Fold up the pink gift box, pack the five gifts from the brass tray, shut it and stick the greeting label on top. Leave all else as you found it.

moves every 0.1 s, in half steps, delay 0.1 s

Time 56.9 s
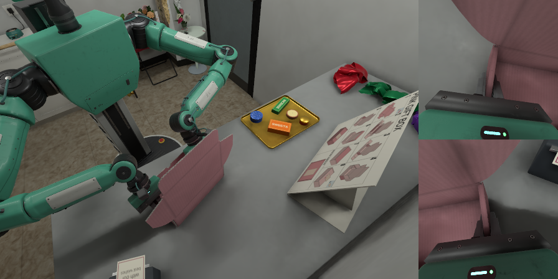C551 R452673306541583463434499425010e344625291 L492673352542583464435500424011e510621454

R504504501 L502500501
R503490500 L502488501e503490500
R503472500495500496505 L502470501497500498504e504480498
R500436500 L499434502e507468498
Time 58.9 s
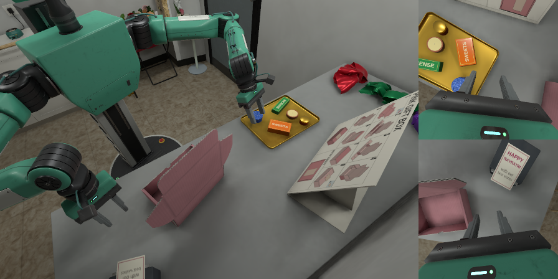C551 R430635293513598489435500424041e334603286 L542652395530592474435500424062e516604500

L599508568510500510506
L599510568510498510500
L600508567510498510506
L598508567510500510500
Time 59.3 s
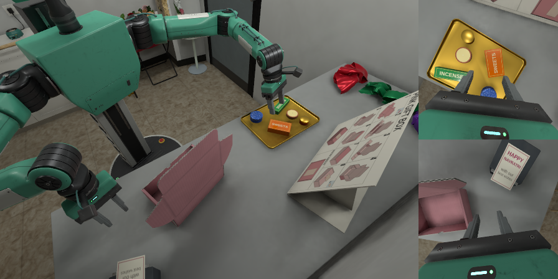C551 R430635293513598489435500424041e334603286 L564654410522596482436500424074e515602505

L588506559508500509500e506494477
L554504538
L519500515502500501500
L499498502
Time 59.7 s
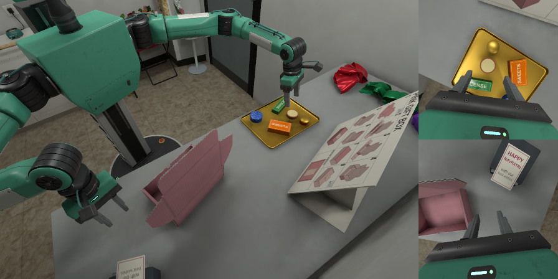C551 R430635293513598489435500424041e334603286 L580656420516598486435499424074e515601503

R497498500
hold
hold
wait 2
R496498499
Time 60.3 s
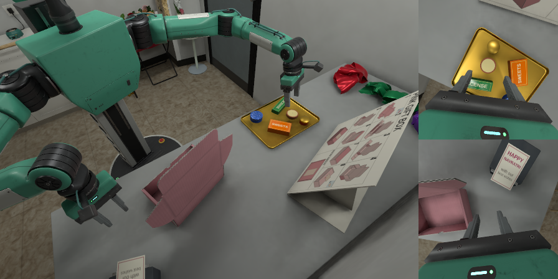C551 R430635293513598489435500424041e334603286 L580656420516598486435500424074e516601503

hold
hold
hold
L512540491
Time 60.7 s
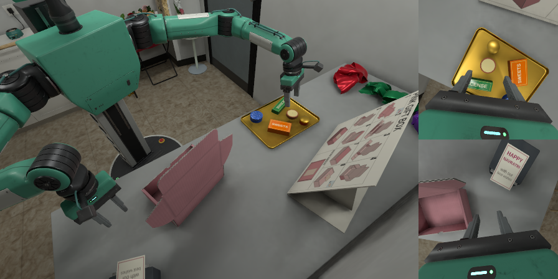C551 R430635293513598489435500424041e333603286 L579656420516598486435500424074e516601503

L521580483
L516590487
L507570495
L500540500501500498500
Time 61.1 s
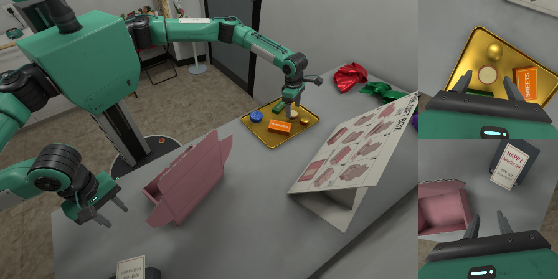C551 R430635293513599489435500424041e333603286 L583671417515598486435500424074e516607497

hold
hold
hold
L499498502500500500473
hold
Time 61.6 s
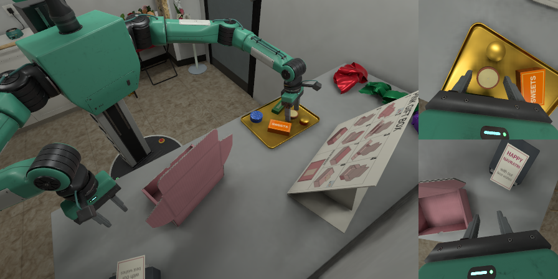C551 R430635293513598489435500424041e333603286 L583674417516598487435500424074e516609496

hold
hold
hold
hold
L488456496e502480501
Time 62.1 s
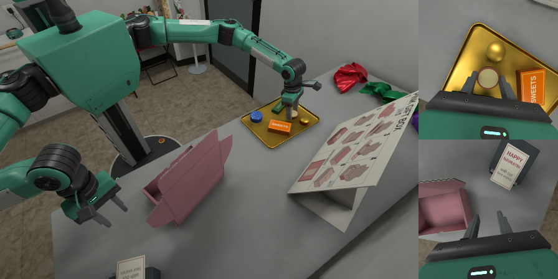C551 R430635293513598489435500424041e333603286 L583674417516598487435500424051e516609496

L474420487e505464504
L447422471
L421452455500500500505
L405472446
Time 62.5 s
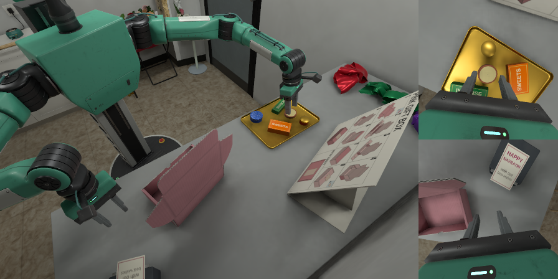C551 R430635293513598489435500424041e333603286 L577662414516598487435500424052e516604498

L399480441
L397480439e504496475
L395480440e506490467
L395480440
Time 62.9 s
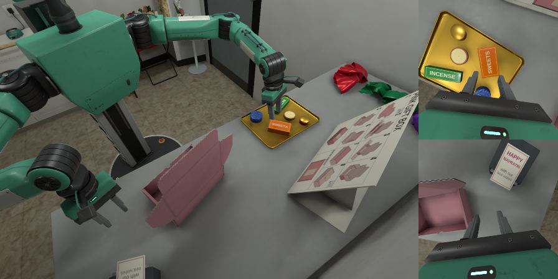C551 R430635293513598489435500424041e333603286 L559658403517598487436500424047e516603497

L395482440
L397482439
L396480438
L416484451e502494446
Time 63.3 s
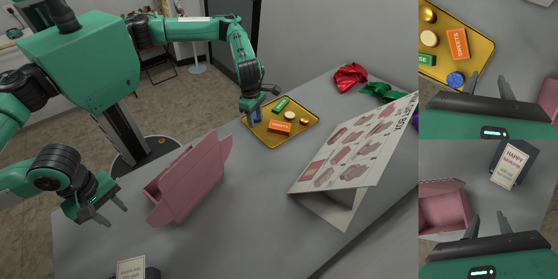C551 R430635293513598489435500424041e333603286 L533654388517598487436500424047e517602488

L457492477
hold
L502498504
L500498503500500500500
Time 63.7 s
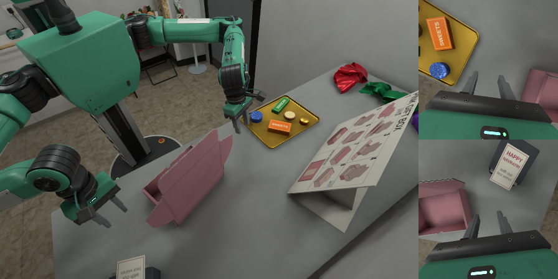C551 R430635293513598489435500424041e333603286 L522652381516598487436500424047e518601481

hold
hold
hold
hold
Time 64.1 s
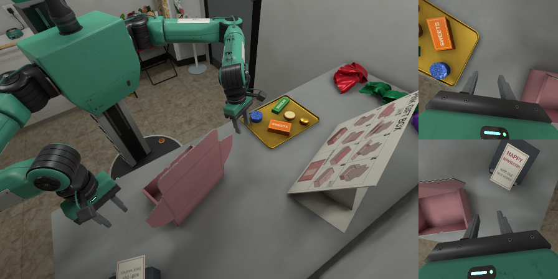C551 R430635293513598489435500424041e333603286 L523652381516598487436500424047e518601481

L539502531500500500505
L581506559500500500511
L599508571
L599508571500500500505e495500555
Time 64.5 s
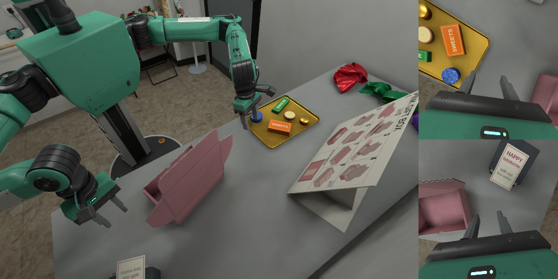C551 R430635293513598489435500424041e333603286 L534653389516598487436501424058e518602487

L598506570e494496549
L596504568500500500505e495496539
L596506568
L598506570498500499505
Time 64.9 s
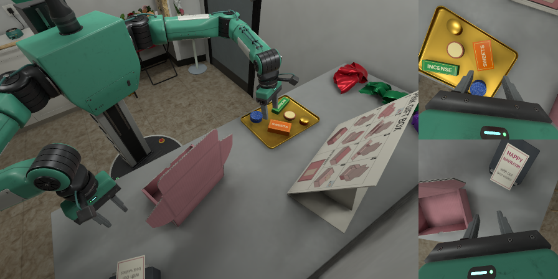C551 R430635293513598489435500424041e333604286 L553654402516598487435500424068e516601498

L596506568
L587504561
L553502539
L519500515
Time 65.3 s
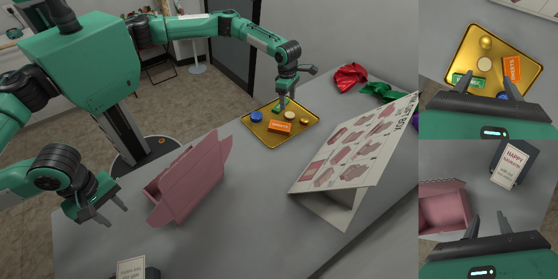C551 R430635293513598489435500424041e333604286 L576656417516598486435499424073e516602503

hold
hold
hold
hold
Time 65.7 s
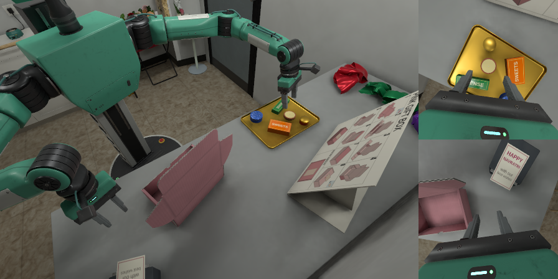C551 R430635293513598489435500424041e333604286 L577656418516598486435500424073e515602503

L509538489502500501500e504510472
L520578481e506526454
L517590485e503534461
L507572495
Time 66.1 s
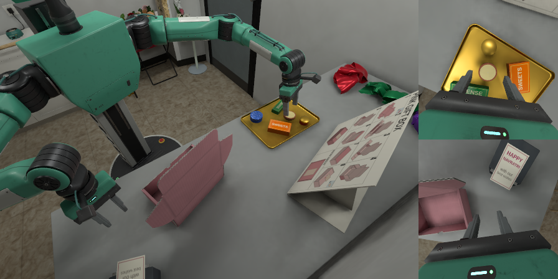C551 R430635293513598489435500424041e333603286 L579667415515598487435500424073e516605498

L499538502
L496510502
hold
hold
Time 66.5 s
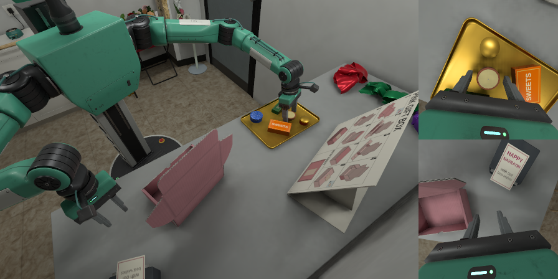C551 R430635293513598489435500424041e333603286 L580675415515598487435500424073e516609496

L499498502500498500474
L499498502
hold
hold
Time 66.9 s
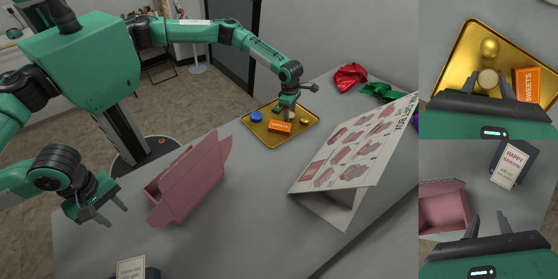C551 R430635293513598489435500424041e333603286 L580675415516598487436500423051e516609496

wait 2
L489456494
L477418487
L450420473
L424450458500502500500e502484497
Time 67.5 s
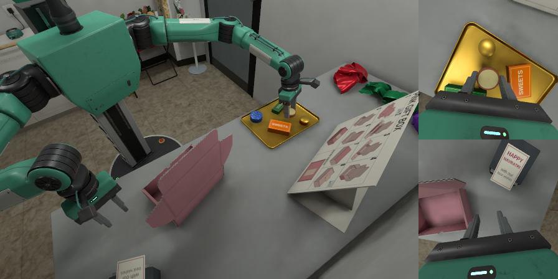C551 R430635293513598489435500424041e333603286 L578666414516598487436500423051e516606498

L408470445e502490491
L402478443e504490482
L399480441
L397480439
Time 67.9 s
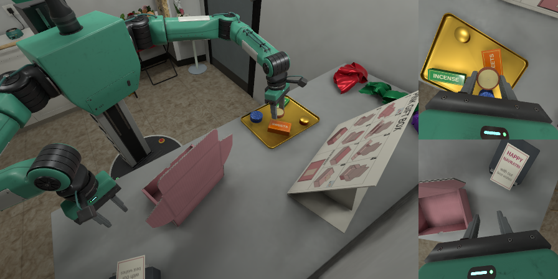C551 R430635293513598489435500424041e333604286 L559658403516598487435500424051e517603497

L396480441
L398480442
L399480441e504496447
L397480439e503492438
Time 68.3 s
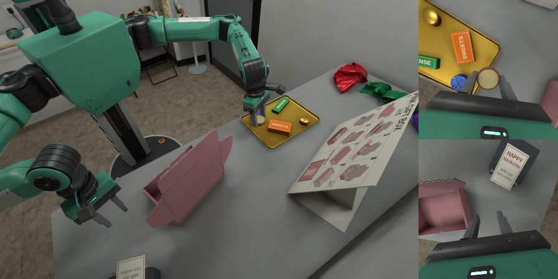C551 R430635293513598489435500424041e333604286 L537654390516598487435500424051e517603489

L398480442e501492434
L396482441
L399482441500502500500
L400484439
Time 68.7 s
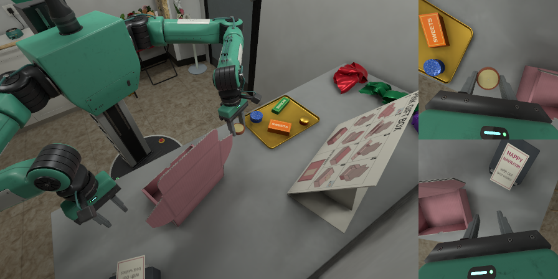C551 R430635293513598489435500424041e333604286 L515651376516598487435500424051e518601476

L402490438e487498416
L403494436e481496408
L402498433e475504406
L405502430e469502404
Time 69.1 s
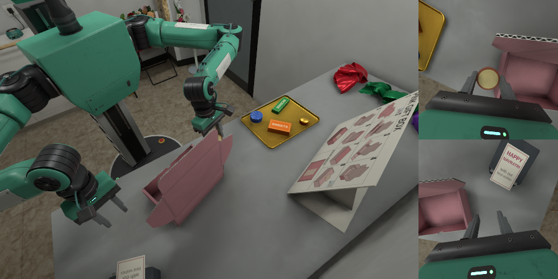C551 R430635293513598489435500424041e334604286 L494648362516598487435500424051e515600457

L405504430
L406504431
L408504432
L414504437
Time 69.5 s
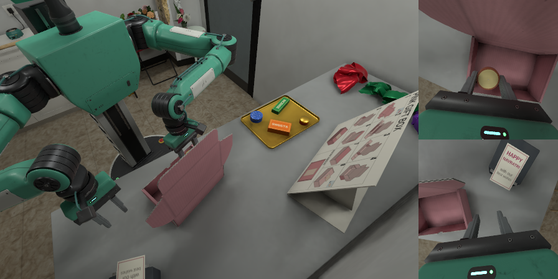C551 R430635293513598489435500424041e333603286 L473649347516598487435500424051e507601436

L446502462
L479500488
hold
hold
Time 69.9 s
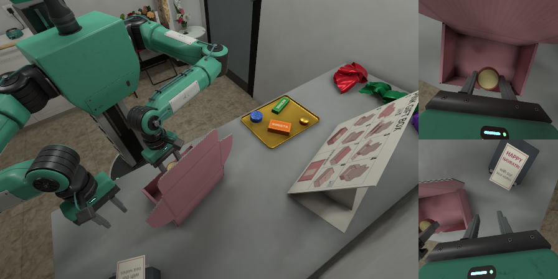C551 R430635292513598489435500424041e334603286 L461650337516598487435500424051e499602424

hold
hold
L511544496e499518502
L519590492e496540502
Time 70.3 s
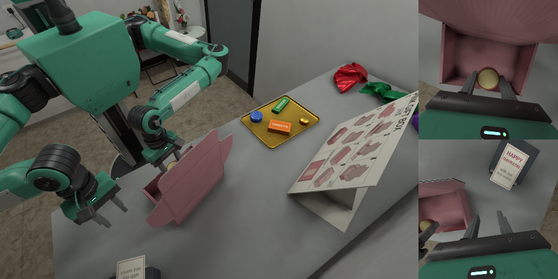C551 R430635293513598489435500424041e334603286 L461650337515598487435500424051e500602424

L514594496
L506576499
L500556503498500499500
L499542504
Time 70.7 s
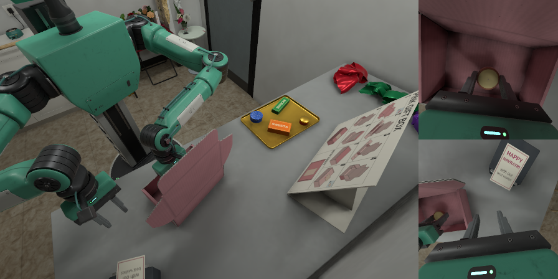C551 R430635293513598489435500424041e334603286 L464669336515598487435500424051e499611425

L500524503
hold
L500500503
hold
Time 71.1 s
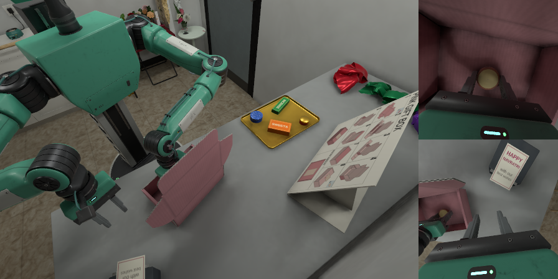C551 R430635293513598489435500424041e334603286 L463675336516598486435500424051e498614426

L500500503500500500515
L500498503500500500508
hold
L499494502
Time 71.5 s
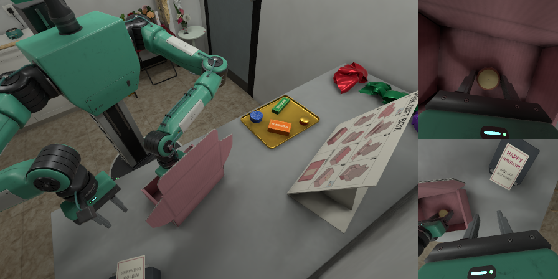C551 R430635293513598489435500424041e334604286 L464675336516598486435500424059e498615426

L499486502
L498446503
L497404508e508448496
L505394517e515442507
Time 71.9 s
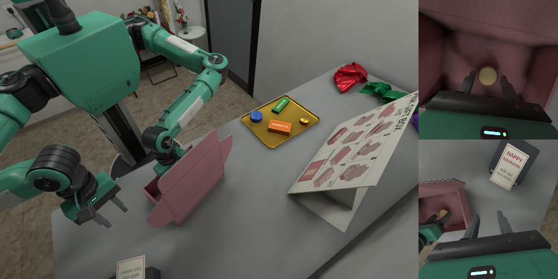C551 R430635293513598489435500424041e334603286 L463667336516598486435500424059e499612425

L519410528500498500500e519452518
L544440548500494500500
L569468565500492500500
L584484574502490501500
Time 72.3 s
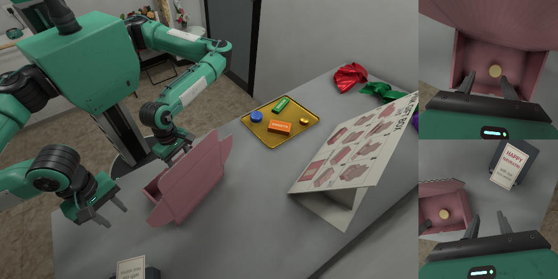C551 R430635293513598489435500424041e334603286 L470651343516598486437500423059e504602431

L589488578502490501500
L588492579500490500500e535496588
L588492579500488500500e531490590
L589494578500480500500
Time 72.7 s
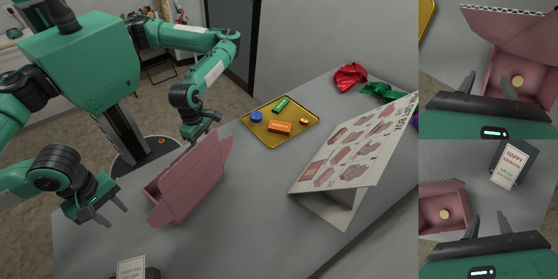C551 R430635293513598489435500424041e333603286 L487649358517598488442500419059e513601450

L589498578500474500500
L589502578500466500500
L589506581500458500500
L589508581501454498500e505500568
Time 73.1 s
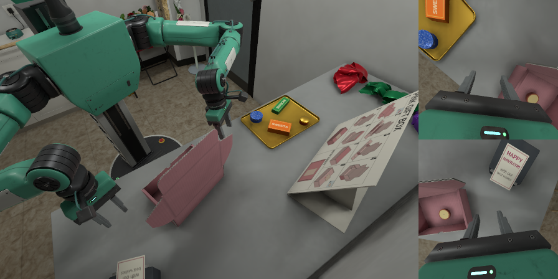C551 R430635293513598489435500424041e333604286 L509649377519598492462499407059e517601470

L589508578501452498497e503496561
L587506577500450500500e500502558
L589508578500450500496e498506554
L587508577500450500500e497498549
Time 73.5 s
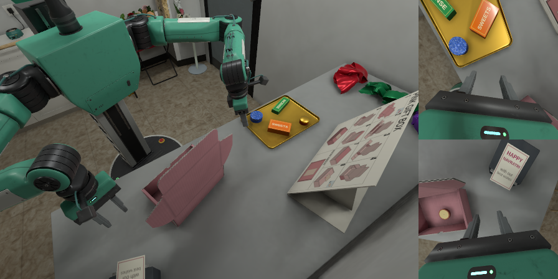C551 R430635293513598489435500424041e333604286 L528651393521598500498500400052e518601485

L588510579500450500500
L587508577500452500500
L587508577500452500500
L586508578501450498500
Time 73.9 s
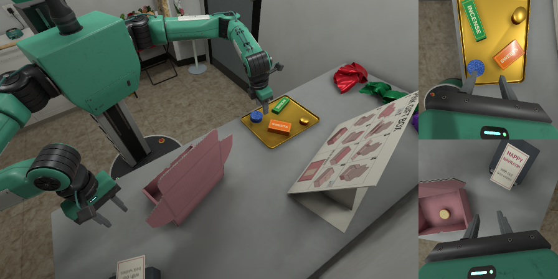C551 R430635293513598489435500424041e333604286 L548653410519598507535500406052e517602496

L586506578501450498500e495500522
L586506575500452497500e499498512
L579506570498456499500e499498507
L548504546500472500500
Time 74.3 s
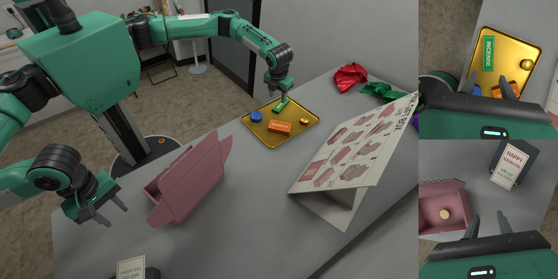C551 R430635293513598489435500424041e333603286 L567655427515598514567500426052e516602501

L518500516
L500496500
hold
hold
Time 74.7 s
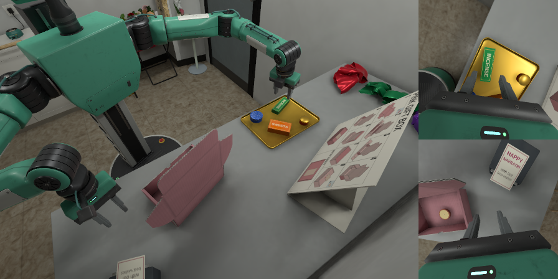C551 R430635293513598489435500424041e334604286 L572656430514598515573500432052e516602502

hold
L510540513500494500500
L520580523500490500500
L515588520500492500500
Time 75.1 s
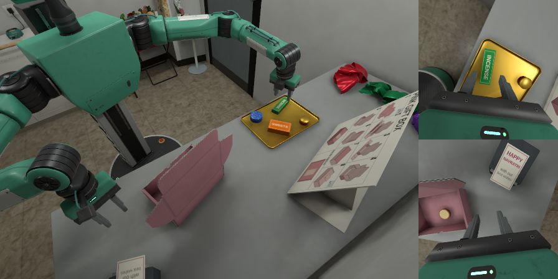C551 R430635293513598489435500424041e334604286 L573662432513598516575501434052e516603502

L507570508
L499538502
L497510500500500497500
hold
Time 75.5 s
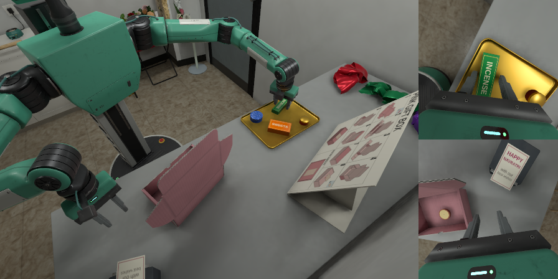C551 R430635293513598489435500424041e334604286 L575674434513598516576500435052e515609501

hold
L496498502500500500486
L495498503500500500478
L495496503
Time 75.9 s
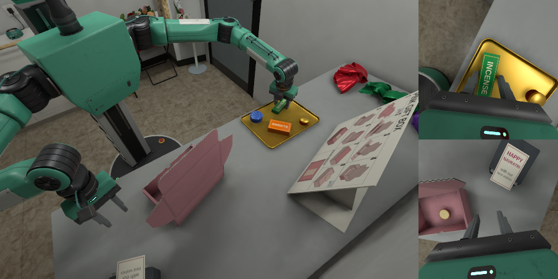C551 R430635293513598489435500424041e334604286 L574675434514598516576500436036e515609502

hold
hold
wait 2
L489456494500504500500e504480495
L480420484500512500500e503464502
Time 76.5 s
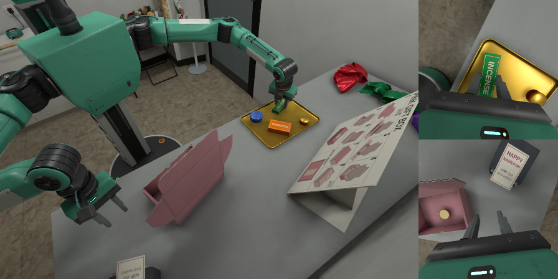C551 R430635293513598489435500424041e334604286 L574674434514598516576500436034e515609502

L454424464500526500500
L432454444500538500500
L421470430500548500500
L414478425500552503500
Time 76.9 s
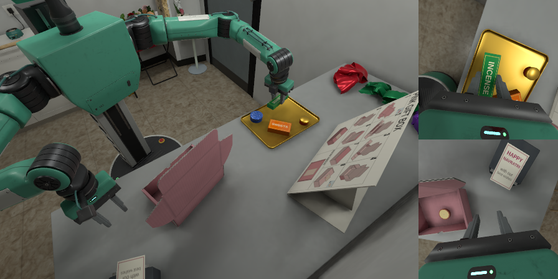C551 R430635293513598489435500424041e333604286 L565661427517598513563499423034e515604503

L410482424502554501500e506492469
L411482425500552500500
L410482424499552502500
L410482424499554502500
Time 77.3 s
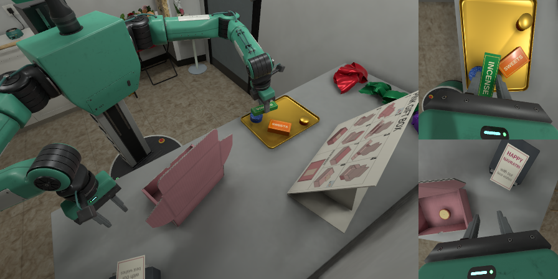C551 R430635293513598489435500424041e334604286 L547657410520598506528500404034e516602498

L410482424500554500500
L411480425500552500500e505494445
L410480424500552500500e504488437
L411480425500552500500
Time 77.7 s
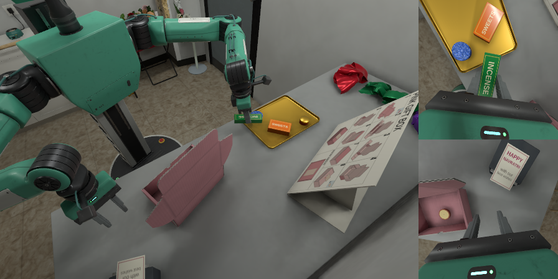C551 R430635293513598489435500424041e334604286 L527653393521598497488500401034e518602487

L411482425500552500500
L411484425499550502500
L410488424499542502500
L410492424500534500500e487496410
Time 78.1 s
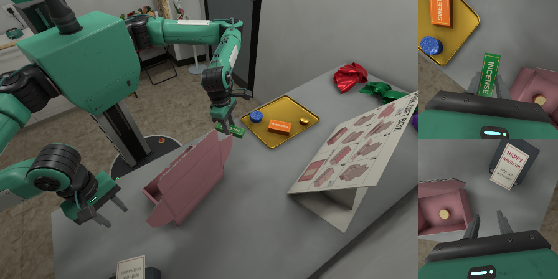C551 R430635293513598489435500424041e334604286 L508649376518598490451500413032e517601473

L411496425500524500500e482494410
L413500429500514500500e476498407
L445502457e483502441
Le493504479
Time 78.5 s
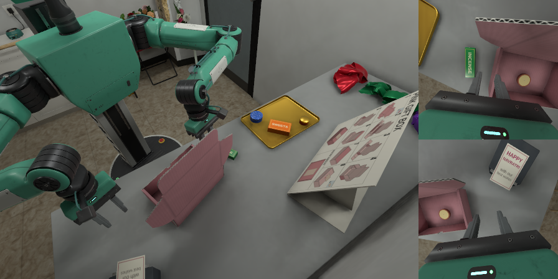C551 R430635293513598489435500424041e333603286 L489649360516598487435500424030e514600453

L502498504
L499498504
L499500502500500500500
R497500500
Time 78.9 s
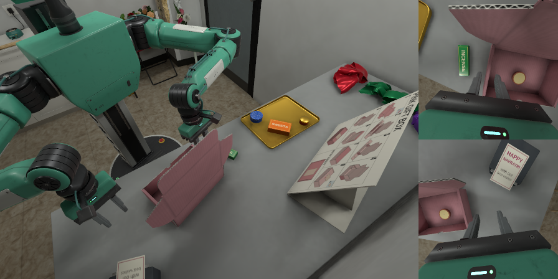C551 R430635293513598489435500424041e334604286 L486649358516598487435500424030e513601451

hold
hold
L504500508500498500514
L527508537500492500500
